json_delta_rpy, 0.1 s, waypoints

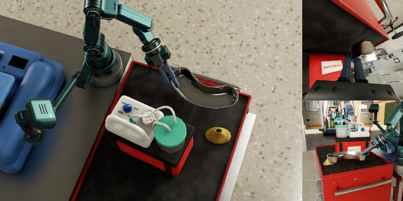R 306 -36 75, 63 -43 -65, 75 57 35, 8. Camera 595 -683 1589, -21 34 -92, 93 35 -8

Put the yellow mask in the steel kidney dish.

{"arm": {"position": {"x": -2.6, "y": -0.4, "z": -40.2}, "rotation": {"roll": 0.8, "pitch": -0.9, "yaw": -0.3}, "grip": 0.00}}
